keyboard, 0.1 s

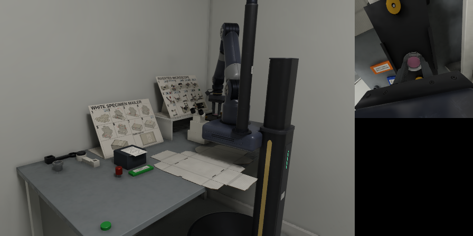R 273 335 1656, -1 100 0, -73 0 68, 34. Base. Camera 1265, 0 22 97, 100 -2 0

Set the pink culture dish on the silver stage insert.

> z15
